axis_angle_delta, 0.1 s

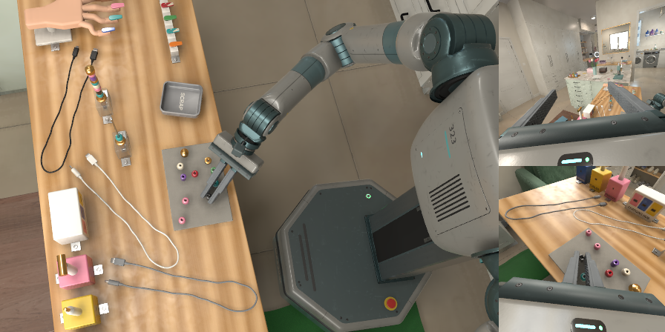R 547 -120 828, 53 50 -69, 69 -72 0, 14. L 633 274 1283, 60 -80 -7, -80 -60 0, 128. Base. Camera 602 218 2115, -12 -30 -95, -99 13 9

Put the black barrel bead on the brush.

right position: 0.3 -0.2 3.9; rotation: -0.03 0.04 -1.00 2.0; gripper: 0.0
left position: 0.0 0.0 0.0; rotation: 0.06 -1.00 -0.08 0.1
base: 0.0 0.0 0.0
